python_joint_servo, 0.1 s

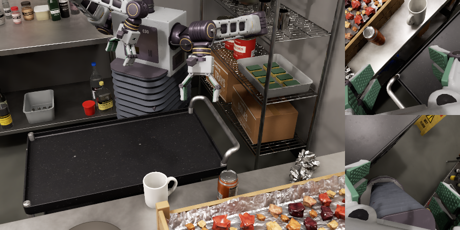R joints 137 4 -98 99 -60 100 -79, 387 77 236, 27 -33 -91, -27 -93 26, 112. L joints -7 113 22 94 97 -78 27, 578 565 265, 44 19 -88, 27 -96 -7, 98. Torso joints 256. Camera 1596 1050 951, -72 -42 -55, -49 87 -2
right.servo_j([2.391, 0.065, -1.706, 1.724, -1.052, 1.744, -1.372])
right.gripper.move(0.112)
left.servo_j([-0.114, 1.967, 0.389, 1.649, 1.700, -1.369, 0.476])
left.gripper.move(0.098)
torso.move(0.256)

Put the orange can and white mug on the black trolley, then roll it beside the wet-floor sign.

right.servo_j([2.433, 0.003, -1.701, 1.734, -1.022, 1.772, -1.280])
left.servo_j([-0.067, 1.851, 0.300, 1.707, 1.466, -1.224, 0.580])
torso.move(0.257)
